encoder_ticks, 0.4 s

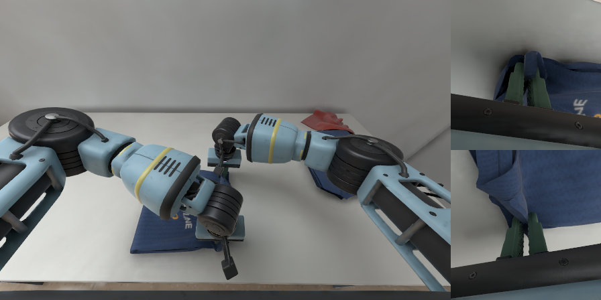R joints 105 8 -93 72 -97 78 -115, 542 13 823, -1 9 -100, -1 100 9, 8. L joints 116 11 -111 121 79 -74 111, 318 15 822, 1 4 -100, 1 100 4, 8. Torso joints 409. Base. Head 0 46. Camera 192 0 1316, 70 0 -72, 0 -100 0
3244,2140,993,2872,944,2938,735,8,3370,2176,786,3421,2948,1203,3307,8,409,0,0,2048,2049,2568

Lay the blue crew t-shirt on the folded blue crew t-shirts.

3264,2151,1015,2895,963,2950,740,5,3400,2172,815,3426,3006,1161,3305,4,409,0,0,2048,2049,2569
